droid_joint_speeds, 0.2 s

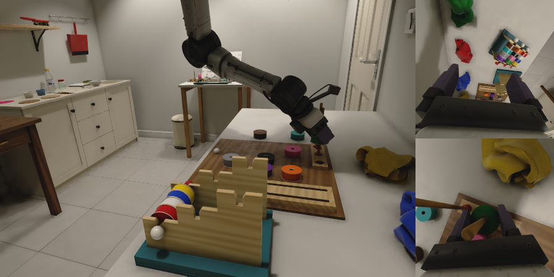R joints -38 13 -60 101 12 -53 107, -127 85 85, -32 56 -77, 87 49 0, 50. L joints 56 15 -41 79 45 -115 39, 606 136 402, 0 0 -100, 0 -100 0, 94. Torso joints 587. Base. Camera 654 6 356, -88 -31 -35, -32 95 -6

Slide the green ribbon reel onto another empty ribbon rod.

[0.08, -0.03, 0.00, -0.23, 0.09, 0.15, -0.06, 0.31, 0.01, 0.00, 0.00, 0.01, 0.01, -0.01, 0.00, 0.00, -0.007, 0.000, 0.000, 0.00]
